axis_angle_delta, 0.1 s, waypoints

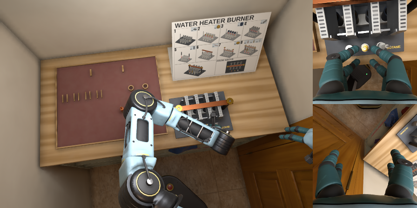R 547 -78 241, 0 0 -100, 0 100 0, 112, tips 19 -66 131, 19 66 131, -19 66 131, -19 -66 131. L 414 199 74, 27 26 -93, 70 -71 0, 24, tips 19 20 131, 19 -20 131, -19 -20 131, -19 20 131. Base. Camera 121 231 1077, 22 20 -95, 67 -74 0

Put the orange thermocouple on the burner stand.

right position: 0.0 0.1 0.0; rotation: 0.09 -1.00 0.02 0.1
left position: 0.0 0.1 1.1; rotation: 0.98 -0.13 0.14 0.1; gripper: 2.4; thumb: 0.0 0.1 0.0; index: 0.0 0.0 0.0; middle: 0.0 0.0 0.0; ring: 0.0 0.0 0.0
base: 0.0 0.0 0.0
